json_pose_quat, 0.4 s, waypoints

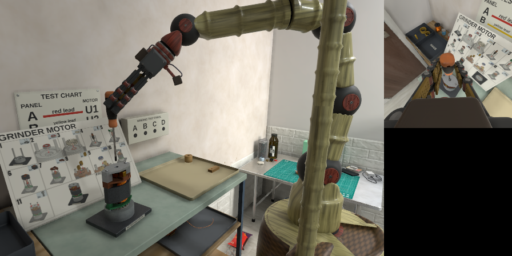R 396 508 360, 37 60 -71, 84 -54 -1, 32. Camera -244 781 440, 74 -64 -22, -65 -76 0
{"arm": {"position": [0.396, 0.508, 0.360], "rotation": [0.188, -0.810, -0.444, -0.334], "gripper": 0.032}}

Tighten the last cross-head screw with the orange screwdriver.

{"arm": {"position": [0.399, 0.516, 0.360], "rotation": [0.263, -0.684, -0.619, -0.283], "gripper": 0.021}}
